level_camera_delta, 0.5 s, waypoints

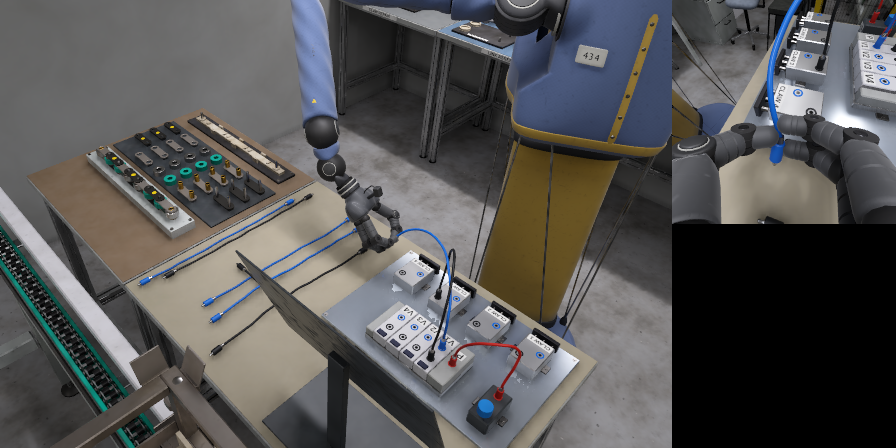R 169 999 1098, 64 65 -41, -55 1 -84, 0, tips 0 -17 159, 15 2 158, -15 9 161. Base. Camera 1087, 1 65 76, 100 -2 0

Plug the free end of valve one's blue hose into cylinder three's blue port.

R554471446453536465500t500522486i500486492m500482489
